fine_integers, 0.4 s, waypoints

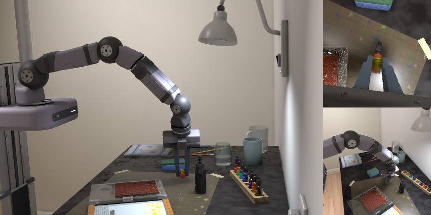R 556 133 37, -9 30 -95, 96 28 -1, 22. Camera 958 -1410 524, -29 95 -15, 96 28 -5
55581,13307,3664,-17246,-22953,-2714,2151

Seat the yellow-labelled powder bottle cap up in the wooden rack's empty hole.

55265,12902,1944,-16355,-23490,-2568,3850
